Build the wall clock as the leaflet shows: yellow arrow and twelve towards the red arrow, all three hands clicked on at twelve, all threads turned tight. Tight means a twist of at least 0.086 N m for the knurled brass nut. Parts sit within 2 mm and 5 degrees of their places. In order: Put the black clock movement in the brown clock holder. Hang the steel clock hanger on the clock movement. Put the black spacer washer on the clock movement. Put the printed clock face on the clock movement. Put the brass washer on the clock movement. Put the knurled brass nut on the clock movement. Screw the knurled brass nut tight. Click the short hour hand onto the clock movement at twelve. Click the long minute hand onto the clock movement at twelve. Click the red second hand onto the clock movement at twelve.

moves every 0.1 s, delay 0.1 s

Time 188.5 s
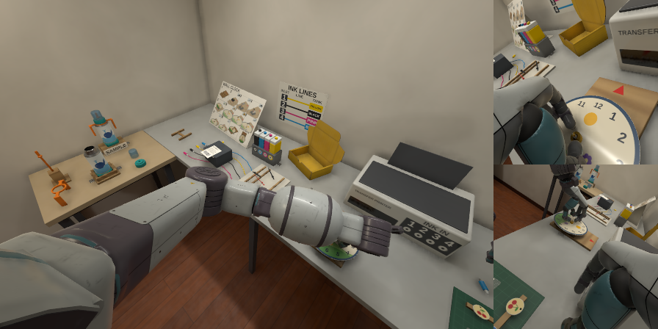C541 R683647307493599491416499554027t522525653i522590655m509554593e662557210 L578671343511599503529500404010t524463633i526420635m509446593e468607338

Le494535476
Le496534474
Le497533473
Le498531472
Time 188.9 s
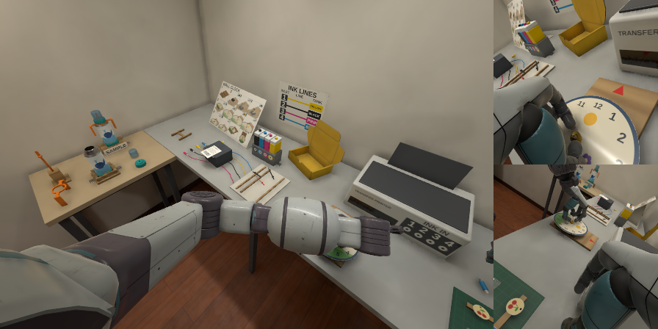C541 R683647307493599491416499554027t522525653i522590655m509554593e662557210 L578671343511599503529499404010t524463633i526420635m509446593e466621328

Le500530471
Le502529469
L501501499e503528468
Le504525467
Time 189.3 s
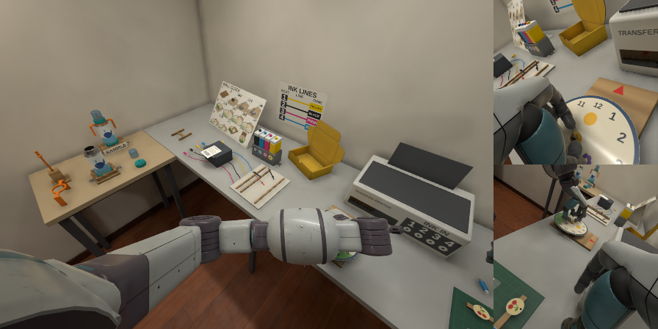C541 R683647307493599491416499554027t522525653i522590655m509554593e662557210 L578671343511599503530499404010t524463633i526420635m509446593e466633316

Le505524467
Le504517476
L500501499
hold
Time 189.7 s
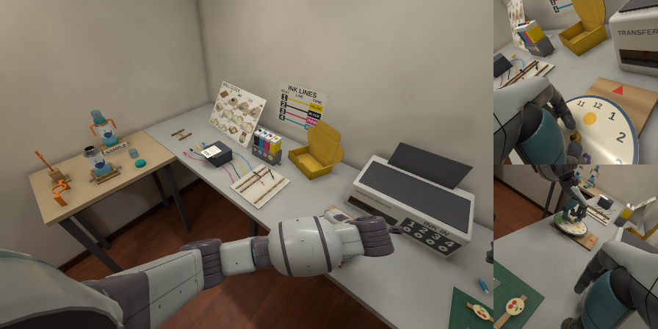C541 R683647307493599491416499554027t522525653i522590655m509554593e662557210 L578671343511599503530500404010t524463633i526420635m509446593e468642304

hold
hold
L500500500500501500500t500498500i500503500
L500500501500502500500t500496500i500505500
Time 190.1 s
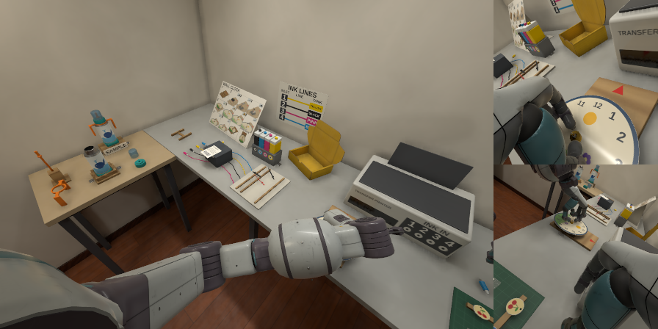C541 R683646307493599491416499554027t522525653i522590655m509554593e662557210 L578671343511599504530500404010t524463633i526420635m509446593e468643304

L500500501500502500500t500496500i501505500
L500500501500502500500t500497500i501505500
L500500501500504500500t500498500i501505500
L500500501500505500500t500497500i500505500
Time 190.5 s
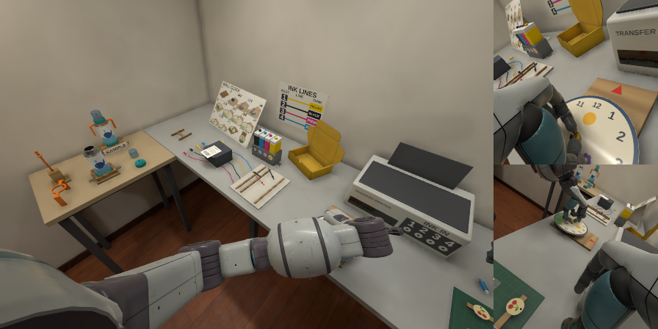C541 R683646307493599491416499554027t522525653i522590655m509554593e662557210 L578671343511599504527500404003t524459633i527426636m509446593e467642304

L500500500500507499500t500501499i500501499
L500501500499510499500t500498498i500503498m500500499
L500501501499520500500t501495497i501505496m500500496
L501501501500531500500t501494498i501507497e466488521
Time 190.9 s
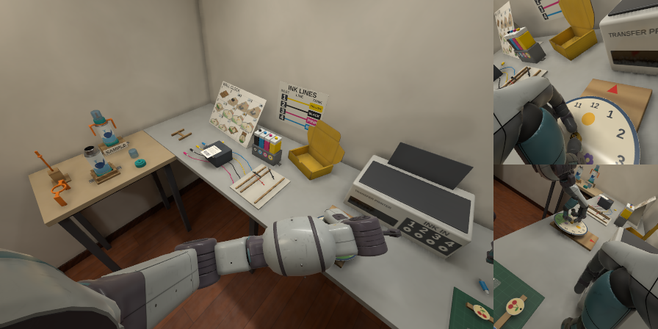C541 R683647307493599491416499554027t522525653i522590655m509554593e662557210 L578671344512599502517500401002t524459633i527427636m509446592e463642306

L501501502500543499500m500500496
L501502502499551499500t501493498i502508497m500500496e451474534
L502503502499556499500m500500496
L502502501498556499500m500500496
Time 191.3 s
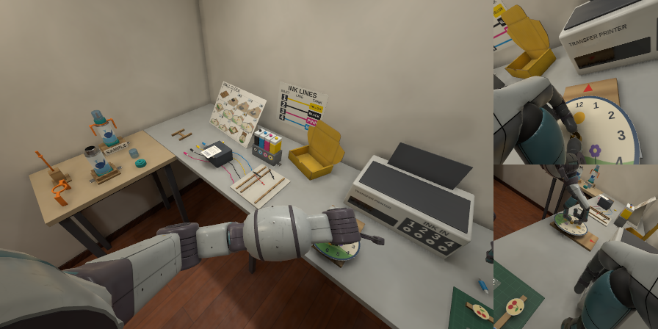C541 R683647307493599491416499554027t522525653i522590655m509554593e662557210 L579671344510599496463500407002t524459633i527428636m509446587e448635317

L502502500498552499500e476462535
L502503500498547499500t501493497m500500496
L502502500498543499500
L502502500498541499500
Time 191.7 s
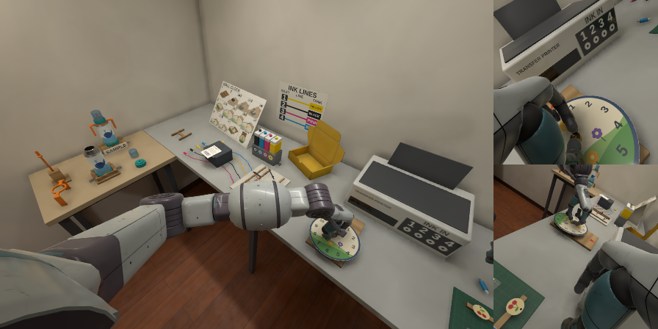C541 R683647307493599491416499554027t522525653i522590655m509554593e662557210 L579671344504599490410499457002t524459633i528428636m509446582e439620331

L503502499498540499500i500507497m500499498e515470521
L503502499498540499500e523462525
L502502499499540499500e530464521
L502501499499540500500
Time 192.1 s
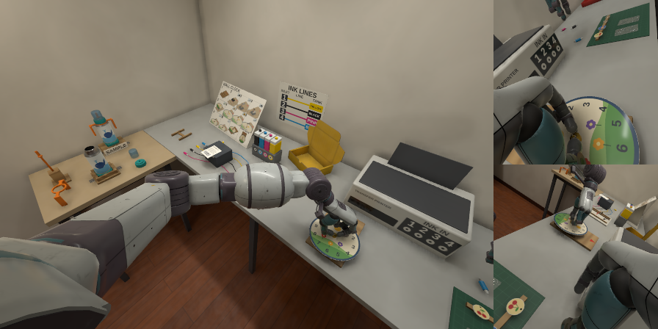C541 R683646307493599491416499554027t522525653i522590655m509554593e662557210 L580671344498599489402500519003t524460633i527428636m509445579e447603343

L502501499499543500500
L502501498499548501500
L502501497499553501500e564488496
L502501497500556501500
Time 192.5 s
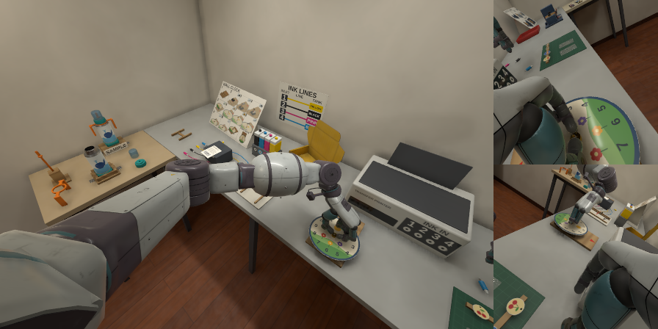C541 R683647307493599491416499554027t522525653i522590655m509554593e662557210 L580671344492599492432500574003t525460633i527428636m509445579e467599343

L501501497500557501500
L500501497500558502500e569481484
L500501497500557502500
L499501497501554502500e551481484
